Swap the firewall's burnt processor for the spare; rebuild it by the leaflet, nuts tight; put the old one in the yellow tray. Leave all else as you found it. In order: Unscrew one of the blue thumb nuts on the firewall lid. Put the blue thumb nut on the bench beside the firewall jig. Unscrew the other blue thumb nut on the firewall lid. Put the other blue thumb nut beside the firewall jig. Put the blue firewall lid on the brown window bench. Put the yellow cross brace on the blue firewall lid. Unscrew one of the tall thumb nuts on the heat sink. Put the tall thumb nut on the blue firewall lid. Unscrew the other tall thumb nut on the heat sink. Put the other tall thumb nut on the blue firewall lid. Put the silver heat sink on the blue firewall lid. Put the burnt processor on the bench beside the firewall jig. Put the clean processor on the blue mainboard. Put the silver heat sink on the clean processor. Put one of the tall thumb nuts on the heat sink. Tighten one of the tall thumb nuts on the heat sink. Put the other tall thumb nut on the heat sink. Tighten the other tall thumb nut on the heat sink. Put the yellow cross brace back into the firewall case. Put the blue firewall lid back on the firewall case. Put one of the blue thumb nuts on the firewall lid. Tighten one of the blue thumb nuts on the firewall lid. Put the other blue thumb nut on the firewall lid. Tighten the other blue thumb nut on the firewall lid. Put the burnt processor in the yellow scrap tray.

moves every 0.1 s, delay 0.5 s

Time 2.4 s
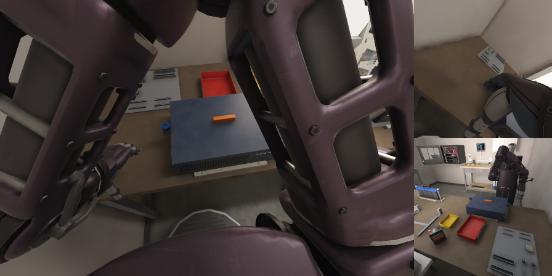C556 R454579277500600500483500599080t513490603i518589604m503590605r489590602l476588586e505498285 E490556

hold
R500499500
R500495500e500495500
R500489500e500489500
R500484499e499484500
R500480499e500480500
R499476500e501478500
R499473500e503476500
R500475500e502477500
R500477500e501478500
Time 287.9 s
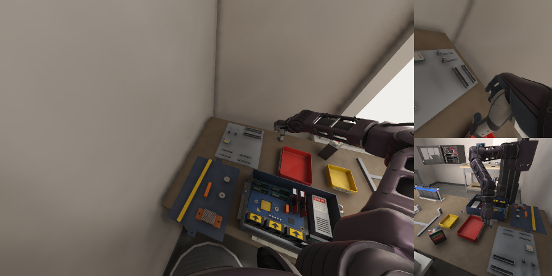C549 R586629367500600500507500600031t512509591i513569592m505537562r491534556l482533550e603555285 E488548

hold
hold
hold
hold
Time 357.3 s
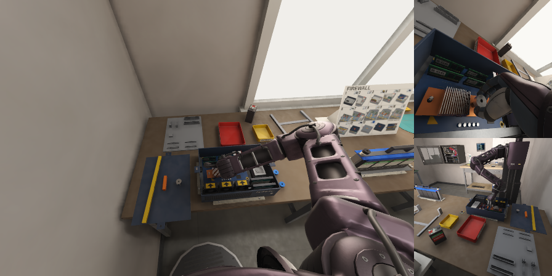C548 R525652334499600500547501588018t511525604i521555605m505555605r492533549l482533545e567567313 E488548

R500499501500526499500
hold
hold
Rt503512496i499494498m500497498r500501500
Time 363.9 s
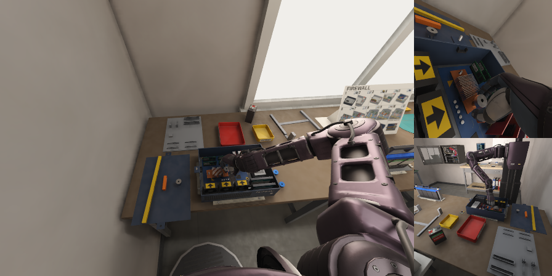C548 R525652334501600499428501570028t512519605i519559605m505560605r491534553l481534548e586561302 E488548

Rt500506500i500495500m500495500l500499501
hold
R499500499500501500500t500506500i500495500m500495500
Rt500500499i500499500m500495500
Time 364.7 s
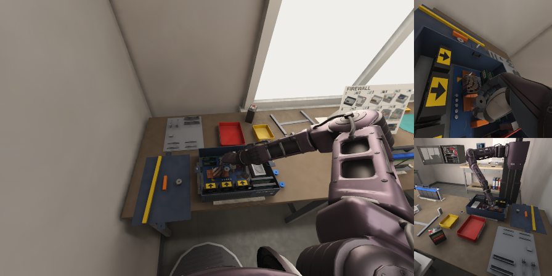C548 R525652334500600500416500554021t512522605i520556606m505556605r491534555l482533550e586559303 E488548

R499500499500543499500l501500498e514530484
R500499499500554499500r500500498l501500498
R499499500501557500500t504515496r500500498e490528501
R499499500501557500500r500500498l500500498
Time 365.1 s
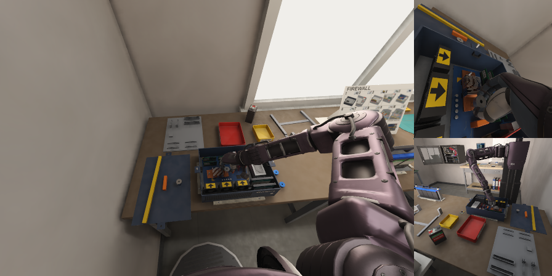C548 R525652334500600500417500556019t512523604i520555605m506555605r491534554l482533549e586560303 E488548

R499499500501555500500e472522513
R498500499500546500500r500500498l500500498e464502523
R497500499500537500500e453473535
R499499500500533499500e448462535
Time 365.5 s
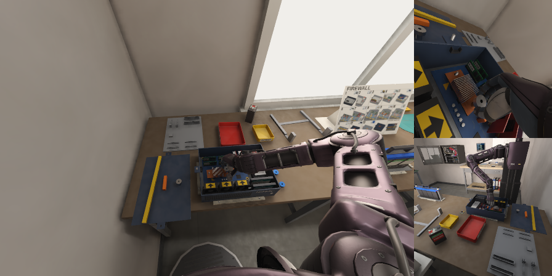C548 R525652334500600499473501596017t511524604i520555605m505554605r492534551l483533547e588572299 E488548

R500499501500536498500i498491497r500501498l500501499e446465528
R500499501500545498500e446475520
R500499501500553499500e452484513
R500499501501557499500e463492507
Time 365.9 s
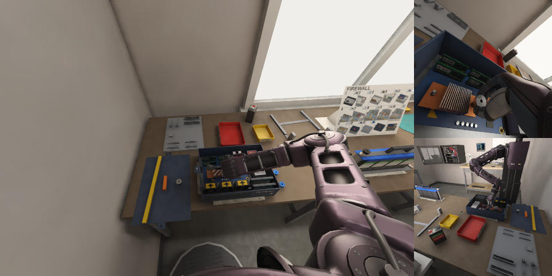C548 R525652334499600499538501592017t511525604i520555605m504555605r492534549l482533545e573572308 E488548

R500499501500547499500e473496504
R500499500500525499500
R500499500500508500500
hold
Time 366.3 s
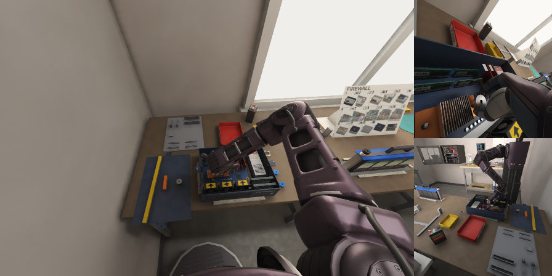C548 R525652334499600499585501553017t512524605i520555605m504554604r492534548l482534544e553562317 E488548

hold
Rt503509498i499496499m500497499r500501500
R500499500501496499500t500501500i500499500m500499500r500500499
R500499500501478499500t500498500i500502500m500502500r500499500e497489501
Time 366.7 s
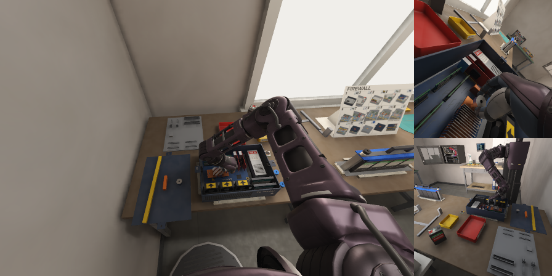C548 R525652334500600500599500513017t510524604i520554605m504554604r492534548l482534544e546561318 E488548

R500499500500457500500t500497500i500504500m500504500r500499500
R500500499499446500500t500497500i500504500m500504500e519492498
R500500497500444500500i500502500e538504494
R500500497500444500500t499499499e553513488
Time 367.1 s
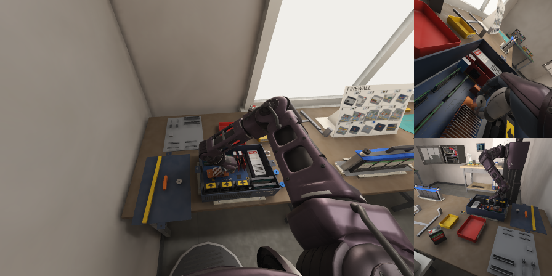C548 R525652334500600500599500515019t510523605i520555605m504554605r492535548l482534544e546560318 E488548

R499500498500444501500t500499499r500500501l500500501e561516481
R499499500500445501500t501499500l500500502e563515474
R499499500501444501500t502500500i500501500m501501500r500500504l500499502e558513470
R499500499501444501500l500499505e551509469
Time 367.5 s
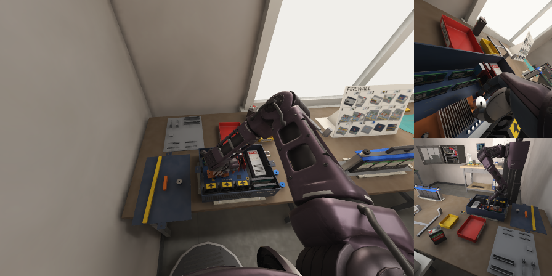C548 R526653334500600499566500575027t511519605i520559605m504558605r492534548l482534543e554558317 E488548

R500500499500443500500e540506472
R501499500500444500500r500501503e524495483
R500499501501447502500r500500504
R498498501501467502500r500500502l501500501
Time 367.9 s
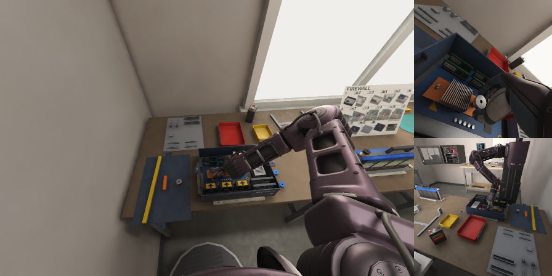C548 R525652334500600499492501600028t511518604i520559605m505559605r492534549l482533545e577563308 E488548

Rr500500501
hold
Rr500500501
Rt500504500i500496500m500496500
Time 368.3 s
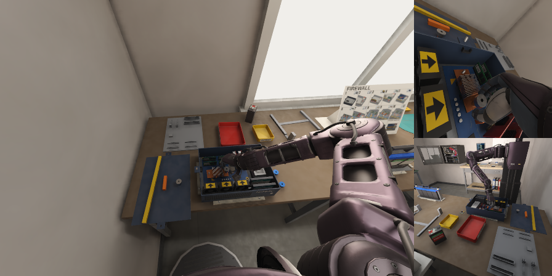C548 R525652334501600500423500563027t512519604i519558605m505560605r492534554l482533549e587561302 E488548

hold
Rt500504500i500496500m500496500
Rt500504500i500496500m500496500
Rt500499500i500501500m500496500
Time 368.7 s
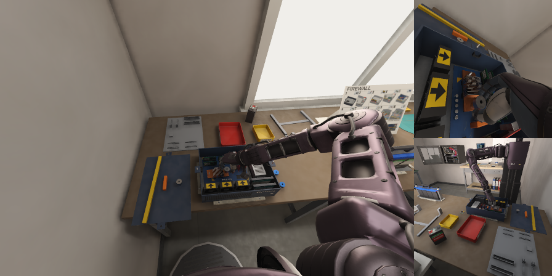C548 R525652334500600500416500554028t512519604i520559605m505560605r492534555l482533550e586559303 E488548

Rt501502500i500499500m500499500
R499500499500504500500t501509498i499496499m500497499r500500498l500501499
R499501499500523500500t501511497i499495499m500496498l500500498
R499500499500543500500t501509498m500497498r500500497
R500499499500554500500t503511497l501500498e504534489
R500499500500556500500t503511497i500496499m500495498r500500498l501500498
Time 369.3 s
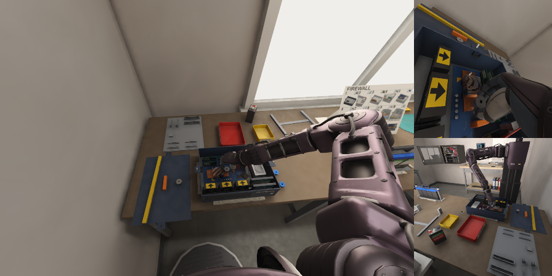C548 R525652334500600500416500555021t512522605i520556605m505555606r492534556l482533550e586559303 E488548

R499500500501557500500t503511497i499494498m499494498r500500498
R499499500501556500500t503513496i499493498m499493498r500500498l500500498e471522514
R498500499500546500500m500494498r500500498e463500525
R497500499500537499500r500500498l500500498e454474535
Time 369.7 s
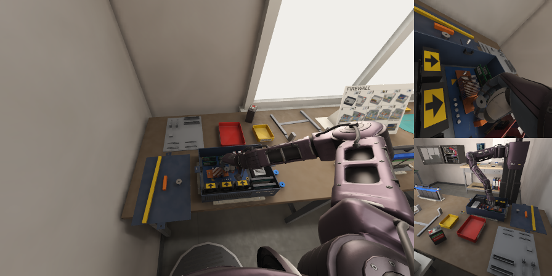C548 R525652334500600499445500584019t511524604i520555605m505555605r492534553l482533548e589569299 E488548

R499499500500532499500r500500498e447462535
R500499500500536499500e446465528
R500499501500546499500e447475520
R500499501500554499500r499501499l500501499e452484513
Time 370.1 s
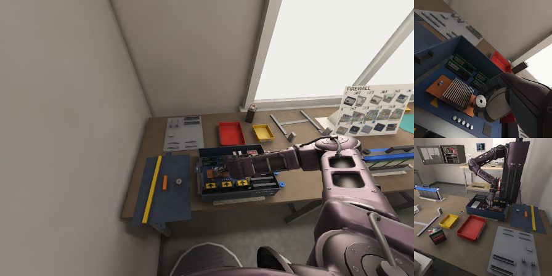C548 R525652334499600500521501598018t512524604i520555605m505554605r492534551l483533546e579576304 E488548

R500499501500556499500e460490508
R500498501500547499500e473495504
R500498501500526499500
R500499500
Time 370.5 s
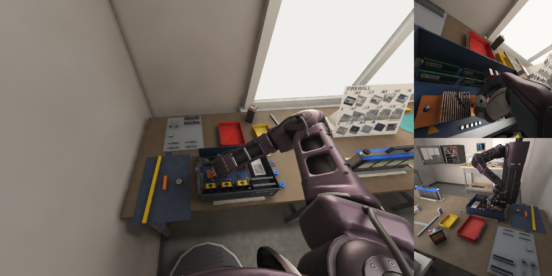C548 R525652334499600500566501575018t512524604i520555605m506554605r492534549l483533544e558563316 E488548

hold
hold
Rt503508498i500497499m500497499
R500499500500496500500t500501500i500499500m500499500
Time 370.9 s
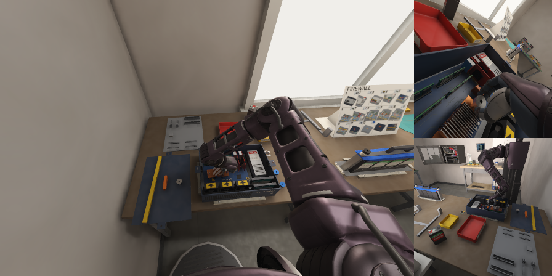C548 R526652334500600500599500515018t511523604i520554605m506554605r491535548l482534543e547561318 E488548

R500499500501478500500t500498500i500502500m500502500e499487501
R500499500501459500500t500497500i500504500m500504500
R499499499500448500500
R499499498499446500500e534501495
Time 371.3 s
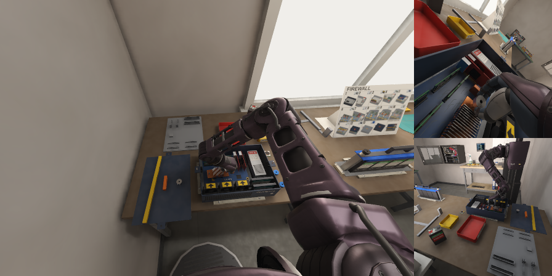C548 R525652334500600500599500513018t511523604i520554605m506554605r491535548l482534543e546561318 E488548

R499500498499447500500e552511490
R500500499500447501500m500501500r500500502l500500501e560516483
R499500499501446501500t501500500i500501500l500499503e563517476
R499499499501450501500m500501500r500499505l500499502e557513473
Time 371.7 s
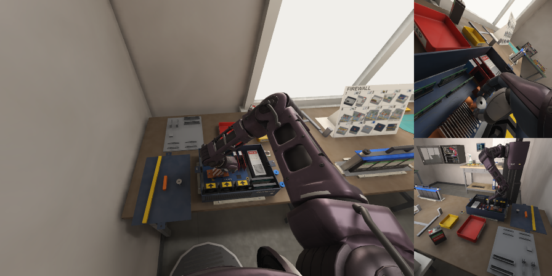C548 R526652334500600500586500550024t511520604i520557605m506557605r491535548l482534543e548556318 E488548

R500499499501468500500t501499500r500499503l500499504
R500499500501488500500
Rr500500502l501500503
Rt501500500
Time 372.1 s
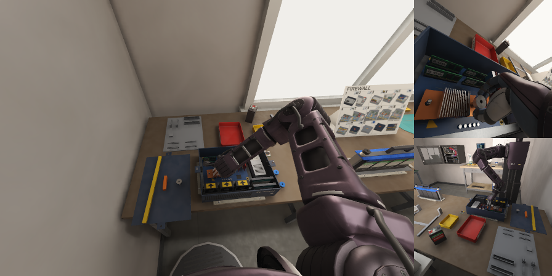C548 R525652334500600499526501597026t511520604i520558605m506559605r491534549l482534544e570561312 E488548

Rr500500502
Rl500500501
Rt500504500i500496500m500495500r500500501e505503497
hold
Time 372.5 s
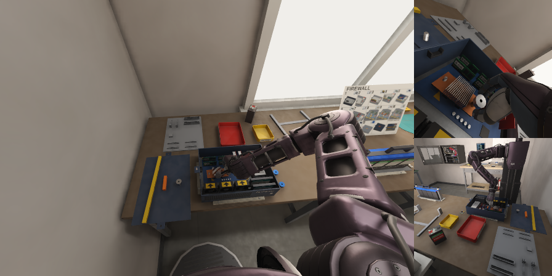C548 R525652334500600500487500599028t512519604i520559605m506559605r492533552l482532548e578563308 E488548

Ri500496500m500495500e506505496
Rt500498500i500496500m500495500
R499500499500501500500i500495500m499500500e505506496
Rt501505499i499498499m499498499e505505496
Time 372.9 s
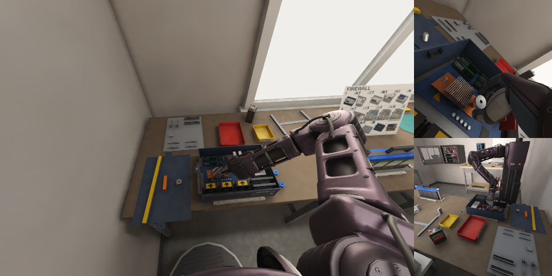C548 R525652334500600500488500599027t512519604i520559605m506559605r492533555l482532550e579564307 E488548

R500500499t502516497i498494498m499493497r500501498l500501498
Rt503524493i498490496m500489495r500500497l501500498e505505496
R499499499500510500500t501516495i499492497m500492496l501500498
R499499499500526500500r500500498l501500498
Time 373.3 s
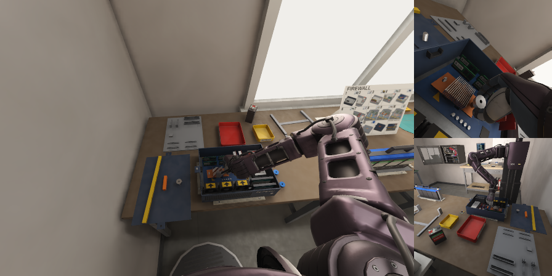C548 R525652334500600500488500599021t512520604i520555605m506554606r492534555l482532550e580565306 E488548

R499499500500538500500i499491497r500500498l501500498
R498500499500541500500t503516496m500492497r500500498l500500498e470505515
R498500499500541500500t503517495r500500498l500500498e452482526
R499499499500542499500t504519494m499490496r500500498l500500498e444469528
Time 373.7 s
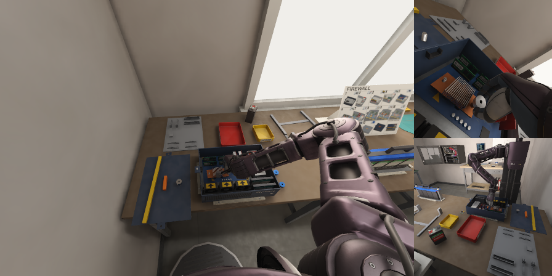C548 R525652334500600500490500600017t512523604i520554605m505553605r492534553l482533548e581568305 E488548

R500499500500542498500t505520493i498490497m499488495r500501498e449474520
R500499500500543499500t506522492i497489497l500501499e458484512
R500499500501543500500t507522492r500501499l500501499e467490507
R501499499500543500500r500501499e475496504
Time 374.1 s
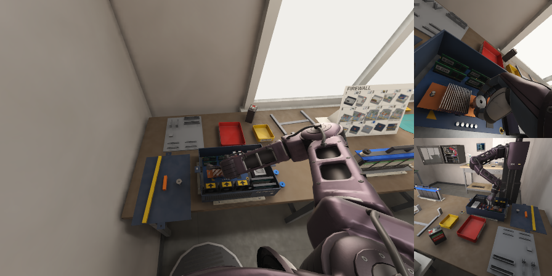C548 R525652334499600499542501591018t511523604i521553605m506554605r492534551l482533546e568569312 E488548

R501499498499535499500t507522492i499491497m499487495l500501499e483499502
R500499497499519499500
hold
Rt508522492i498493497m499486494r499501499
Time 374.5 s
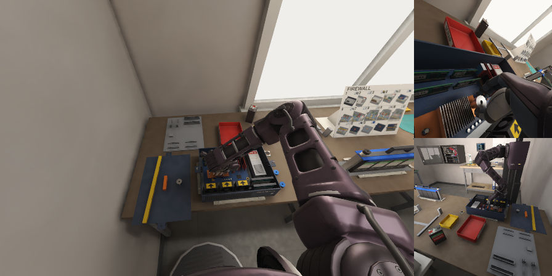C548 R525652334499600500587500550017t510524604i520552605m506554605r492534548l482533544e551561318 E488548

R499499498500500500500
hold
Rt509522491
R500499498
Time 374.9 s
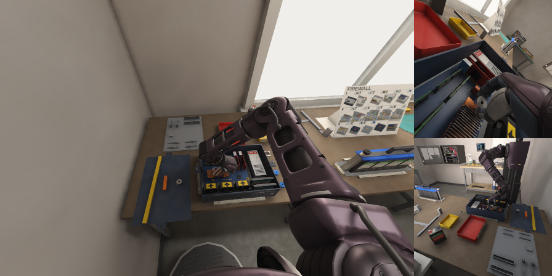C549 R525652334500600500599500512016t509524604i521551605m506555605r492535548l482535543e546561318 E488548

hold
Rt507518494i498494498m499488495
Rt502507498i499498499m500495498
R500499497t499499500i500501500m500501500
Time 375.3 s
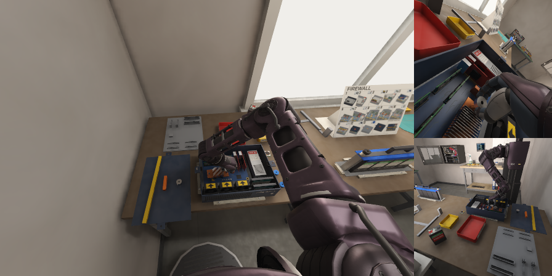C549 R525652334500600500599500512016t510524604i520551604m506555605r491536547l482535543e546561318 E488548

R500499497500499501500t500497500i500503500m500503500
R500499497500496501500t500496500i500505500m500505500
R500499497500480500500t501492500i500510500m500509499r500500501l500499502e498489501
R500499499500461500500t502494501i500511501m500506500r500498505l500499504
R499499499500450500500i500506501r500499504l501498504
R499500498500447500500r501498504l500500501e531499496
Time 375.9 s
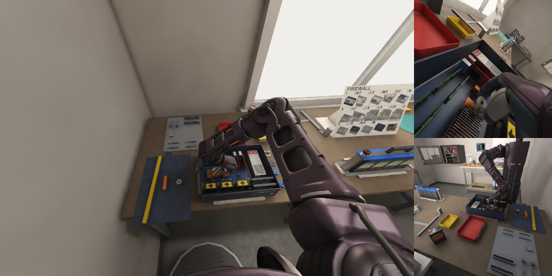C549 R525652334500600500599500512020t510522604i520553605m506556606r491536547l482535543e546561318 E488548

R500500498500447500500r501498503l501499502e550513490
R500499499500448500500r500499503e559516484
R500499499500448501500r500501503l501500503e561516477
R499499499501450501500r500501501l500500501e558514473
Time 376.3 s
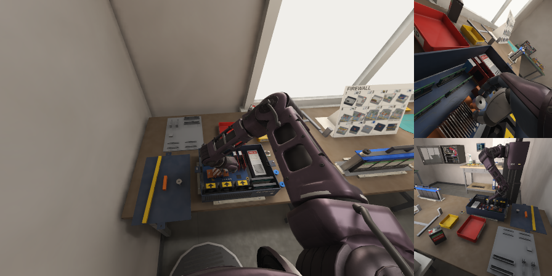C548 R526652334500600500588500548037t512515604i520564605m506564605r491535550l481534546e548556318 E488548

R500499500501467500500r500501501l500500501e538509480
R500499500501486500500l500500501
hold
hold
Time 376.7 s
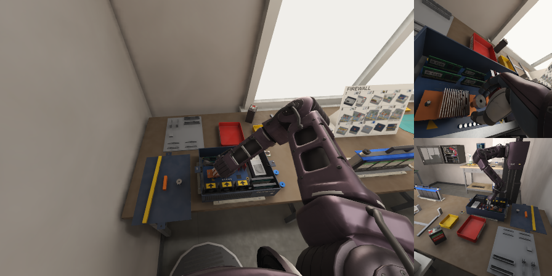C548 R525652334500600499530501596037t512514605i520564606m506564605r492533554l482532548e569562312 E488548

hold
hold
R500488499t500495500i500505500m500505500e507496496
R499474499e514492492
